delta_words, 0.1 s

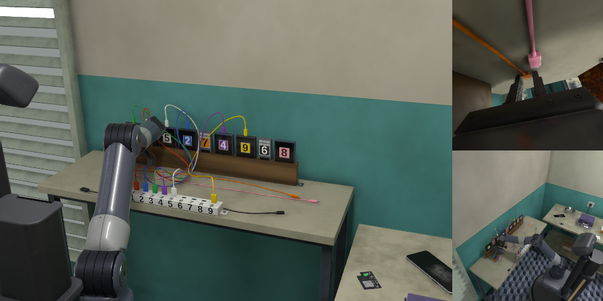R -414 773 1743, -68 71 20, -29 0 -96, 23. Base. Camera 1639, -1 38 92, 100 2 0

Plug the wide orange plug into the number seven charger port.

R right 1 away 1 tipaway 0 close 23 B500500500
